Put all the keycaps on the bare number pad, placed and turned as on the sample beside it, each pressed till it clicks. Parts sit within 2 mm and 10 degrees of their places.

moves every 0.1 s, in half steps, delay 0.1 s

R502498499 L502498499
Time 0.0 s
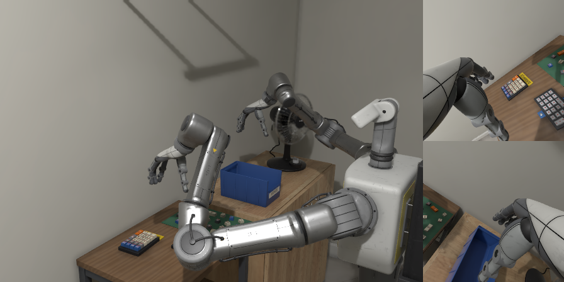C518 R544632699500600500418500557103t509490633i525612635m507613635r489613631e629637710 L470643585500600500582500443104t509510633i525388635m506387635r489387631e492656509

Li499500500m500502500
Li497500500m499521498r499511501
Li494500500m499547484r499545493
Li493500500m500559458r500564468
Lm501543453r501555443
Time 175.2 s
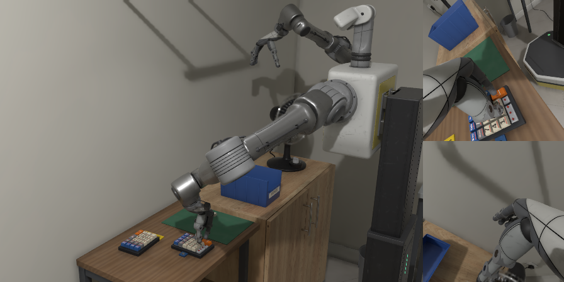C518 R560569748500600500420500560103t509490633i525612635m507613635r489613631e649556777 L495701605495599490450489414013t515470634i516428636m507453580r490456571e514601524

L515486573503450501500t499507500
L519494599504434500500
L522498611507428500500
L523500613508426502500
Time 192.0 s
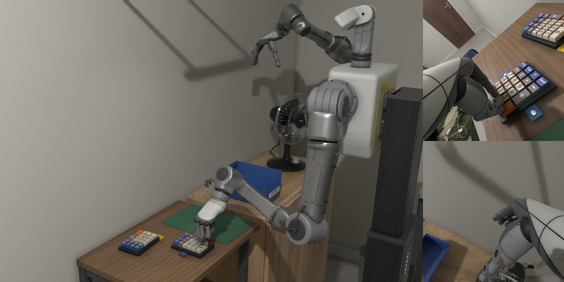C518 R560569748500600500420500560103t509490633i525612635m507613635r489613631e649556777 L496703603500600500561500579005t516466635i517437636m507453573r489455565e576671565

Lt499506500i499491500m500500502r500501502
L501500497t499506500i499490500m500501503r500501504
L501490497t499506500i499491500m500501504r500501505
L503482498502500499500m500501504
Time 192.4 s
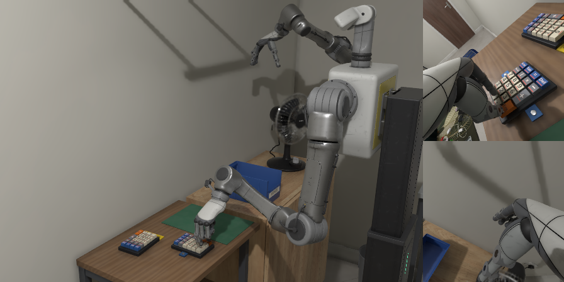C518 R560569748500600500420500560103t509490633i525612635m507613635r489613631e649556777 L496703603500600500561500579014t515471634i517429636m507454575r489456567e576671565

L515484505509500492500t500499500i499501500r500500503
L525494513518500487500t501497500i500504500m499500502
L521502511513500490500t501496500m499499502
L512506504
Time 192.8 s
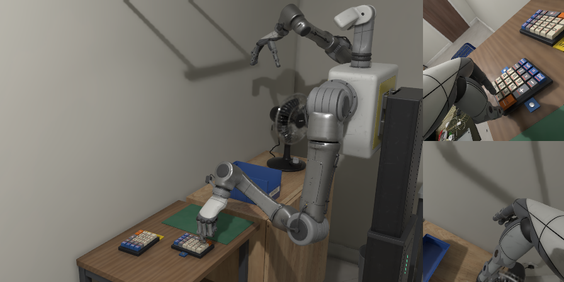C518 R560569748500600500420500560103t509490633i525612635m507613635r489613631e649556777 L500701605506600508561490578014t515471634i516428636m507454578r489456571e578672567

L503512501502500499500
L500516500m500499501
hold
L502506499
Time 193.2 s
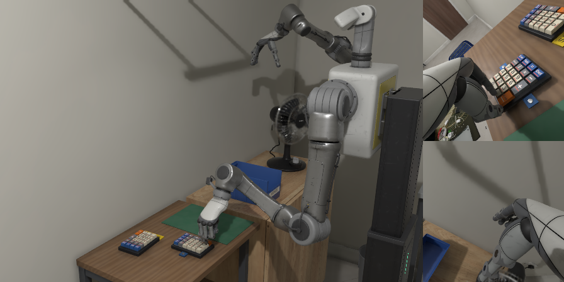C518 R561569748500600500420500560103t509490633i525612635m507613635r489613631e649556777 L501703605506599509561489579011t515469634i516430635m507453580r489456571e579672567

hold
hold
L502492499e491498496
L502478499500504500500t500502500i500497500
L492470491500516500500t499505500i499494500
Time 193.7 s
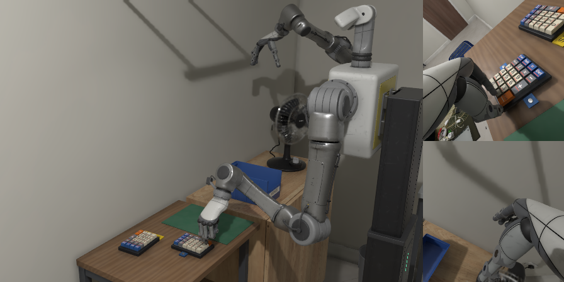C518 R560569749500600500420500560103t509490633i525612635m507613635r489613631e649556777 L501702605506599508561489578011t515469634i517430635m507453580r489456571e579672567

L483466480498530501500t499509500i500491500
L470454467498550504500t498510500i499489500
L459440457497570507500t498511500i500489500e459462391
L454432453497578507500t499510500i500490500e457446374
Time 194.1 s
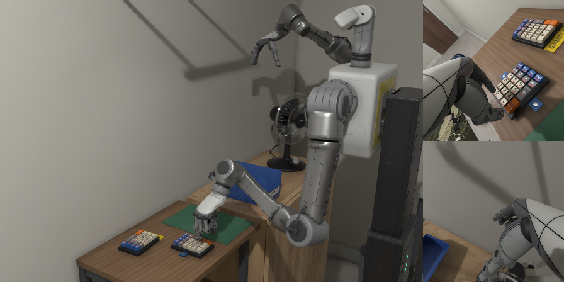C518 R560569749500600500420500560103t509490633i525612635m507613635r489613631e649556777 L497694602507600505577492563023t514477634i516421635m507453580r489456571e575669557

L453432451498580508500i500494500e461434372
L457434454500578507500e470424375
L462438458501570506500e476420388
L474452469501550506500e484436421
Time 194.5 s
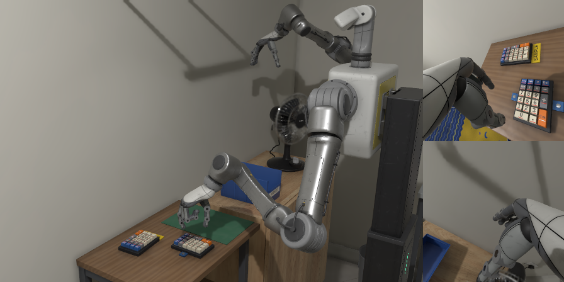C518 R560569748500600500420500560103t509490633i525612635m507613635r489613631e649556777 L487681592503600499600497509038t513486634i516412635m506453580r489456571e566656530

L484470482503532505500
L492484491502516503500
hold
hold
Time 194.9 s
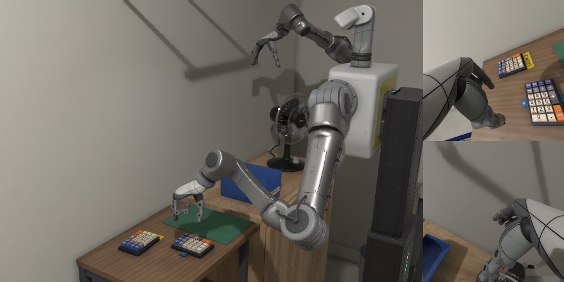C518 R560569748500600500420500560103t509490633i525612635m507613635r489613631e649556777 L482674587500600499598500482038t512486634i516412635m506453580r489456571e564645518

hold
hold
hold
hold
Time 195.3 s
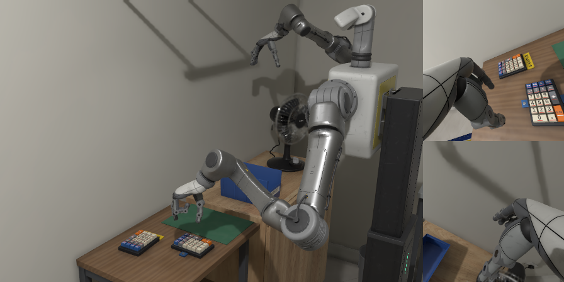C518 R560569748500600500420500560103t509490633i525612635m507613635r489613631e649556777 L482673587500600500598500482038t512486634i516412635m506453580r489456571e564645518

hold
hold
hold
hold
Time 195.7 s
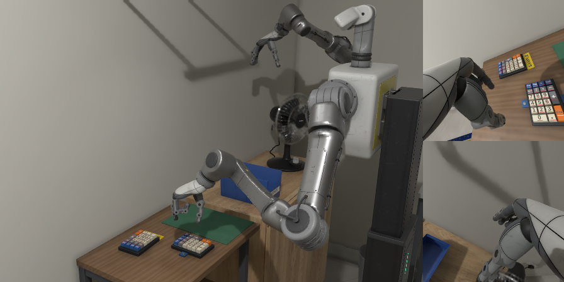C518 R560569748500600500420500560103t509490633i525612635m507613635r489613631e649556777 L482674587500600500598500482038t512486634i516412635m506453580r489456571e564645518

done
